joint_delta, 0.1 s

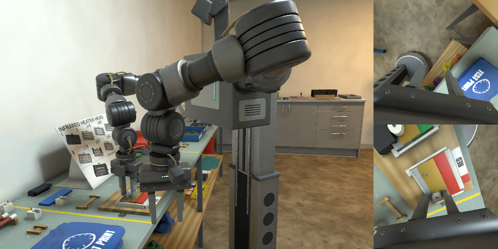R joints 86 -1 -110 93 -70 -5 149, 447 -3 56, 0 0 -100, -58 82 0, 36. L joints 105 51 -120 118 -70 0 45, 443 356 146, 0 0 -100, 94 -34 0, 48. Torso joints 835. Base. Camera 641 868 461, -44 -88 -18, -89 45 -2

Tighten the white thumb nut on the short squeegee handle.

R527491468513533520275500 L507501502504495505503500 T496 B500500500
